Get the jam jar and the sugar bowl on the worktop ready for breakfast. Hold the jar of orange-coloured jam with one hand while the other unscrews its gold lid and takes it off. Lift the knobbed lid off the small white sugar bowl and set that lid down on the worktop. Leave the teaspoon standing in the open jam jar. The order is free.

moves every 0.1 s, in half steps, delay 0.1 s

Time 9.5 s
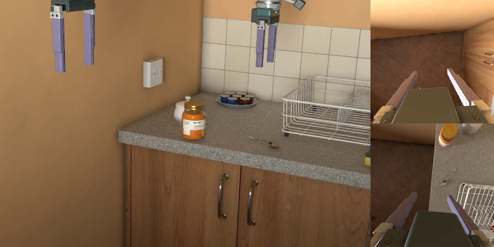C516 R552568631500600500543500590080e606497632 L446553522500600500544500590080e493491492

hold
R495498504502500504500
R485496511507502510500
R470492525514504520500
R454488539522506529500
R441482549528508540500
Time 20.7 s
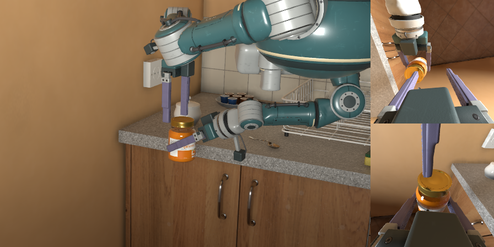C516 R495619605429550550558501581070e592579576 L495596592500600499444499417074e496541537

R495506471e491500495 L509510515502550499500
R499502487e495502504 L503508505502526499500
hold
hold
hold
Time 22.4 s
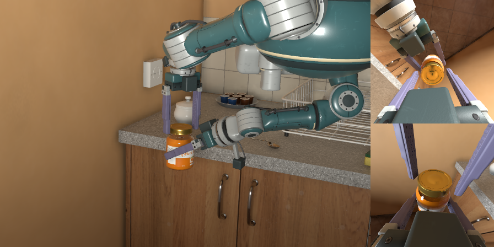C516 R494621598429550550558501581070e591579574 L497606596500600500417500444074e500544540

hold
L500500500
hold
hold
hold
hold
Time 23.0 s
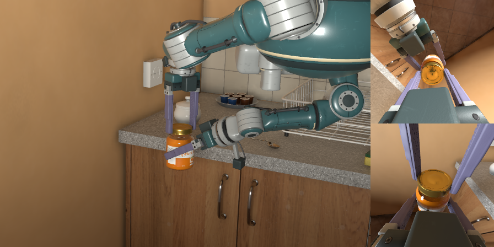C516 R494621598429550550558501581070e591579574 L497606596500600500417500444059e500544540

hold
L500500500500482500500
L500500500500462500500
L501500502500440500500
R501498502500508500500 L501498502500422500500
L498498501500406500500
L500498500500396500500
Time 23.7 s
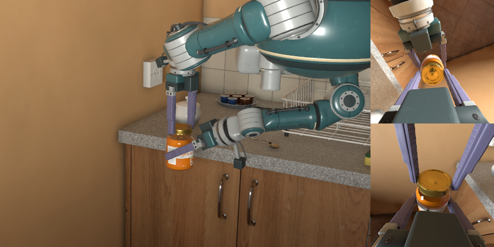C516 R494621598428550549557501582070e591579575 L497606596500600500437500422059e500544540

L498500501500388500500
L500500500500382500500
L497500499500376500500
L499498498500376500500
R499498503 L499498498500374500500
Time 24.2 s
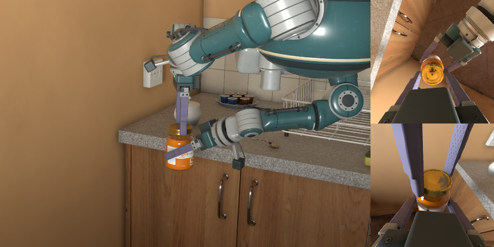C516 R494621598430550551559500581070e590579574 L497605596500600500524500403059e502547541

L499498498500374500500
L499500498500374500500
L499500498500376500500e507508501
L499500498500374500500
L499498498500374500500e503502501
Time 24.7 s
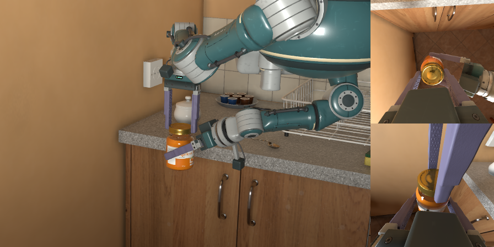C516 R494621598430550551559500581070e590579574 L497605596499600501595501470059e505550541

L501500497499374498500
L501500497499376498500e500500500
L502500499499374498500e498498501
L502498499500374500500
L502498499500376500500e497498499
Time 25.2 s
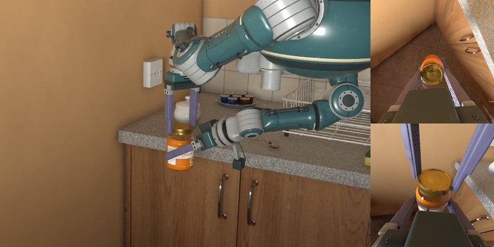C516 R495621598430550551559501581070e590579574 L497605596499600500575500566059e505551541

L504498498499376498500
L502498499499376498500e497494499
R499498503502500499500 L502500499499374498500
L502498499500374500500e499498498
L502498499500378500500e498498501
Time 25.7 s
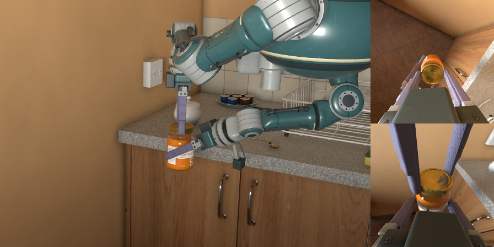C516 R495621598430550551559501581070e591579574 L497605596499600500483500599059e506551541

L502498499500394500500
L502498499499414498500e501498502
L500494500499450498500
L500490500500478500500
L500490500
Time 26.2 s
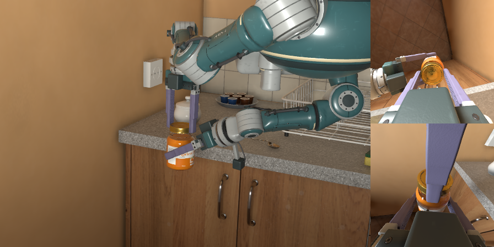C516 R495621598430550551559500581070e590579574 L497605596500600500418500557059e506551541

hold
hold
hold
R499498498500498500500 L501494502
L499486503500502500500
L499474503500508500500
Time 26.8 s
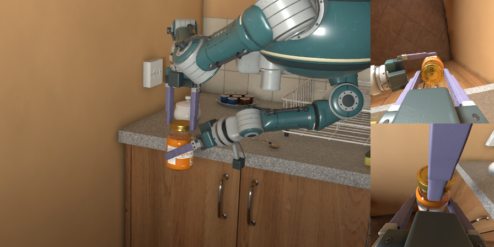C516 R494621598430550551558500581070e590579574 L497603596499600500417499556059e505551541

R500498504 L498466501500516500500e482476500
R501496517 L500462500500530500500e472464497
R503496536 L500466500500546500500e470458496
R507496563 L500476500499564498500e477464498
R512494587 L500488500499578498500e486476498
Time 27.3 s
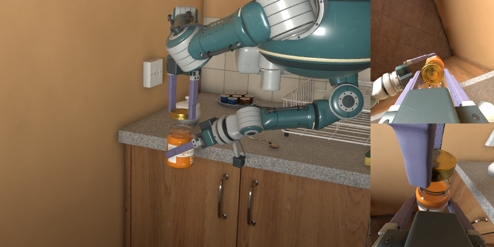C516 R495621602430550550558500581070e591579576 L497595596499600500433499574059e501545541

R515492608 L498502501499584498500e493486499
R516492616 L498512501500584500500
R514492619 L500518500500584500500
R516492620 L500520500500586500500
R515490621501500502500e513492595 L500522500500586500500
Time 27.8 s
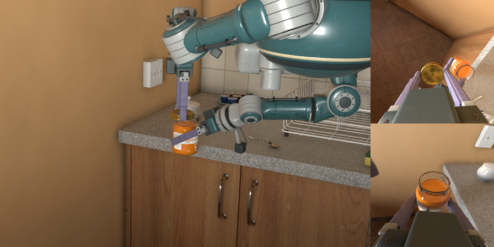C516 R498620625429550550558501581070e595581591 L497596596500600500487500599059e499541540

R516492620 L498524501500586500500
R516492620 L500524500500586500500
R516494620 L500522500500588500500
R515498612502500499500 L500522500500586500500
R514504597 L498522501500584500500
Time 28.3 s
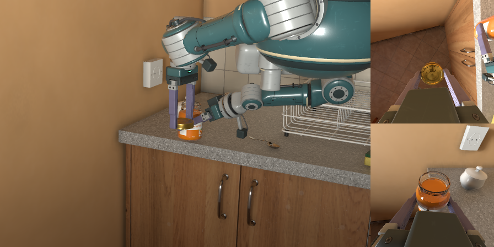C516 R501619656429550550558501582070e597577613 L497602596500600500561500579059e499542540

R511514570 L500522500500578500500
R507520543 L501518502500568500500
R502522519 L500512500500552500500
R501516506500500500510 L498508501500536500500e499492503
R500508500
